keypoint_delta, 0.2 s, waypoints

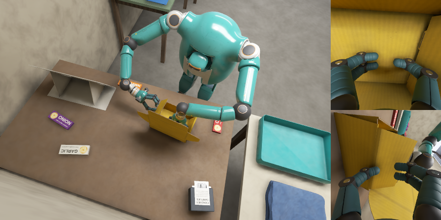R 1 1031 569, 82 29 -49, 40 -91 14, 29, tips 0 -22 136, 12 24 129, -12 24 129. L 135 1144 494, -3 100 -2, 91 2 -42, 29, tips 0 24 129, 12 -23 130, -12 -23 131. Base. Camera 1146, 5 88 47, 100 -5 0

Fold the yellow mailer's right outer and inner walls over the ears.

R504507500486520500496514497t500494491i500502502m500502501 L501513499510499496493499505t500504504i500488507m500500500 B500500500
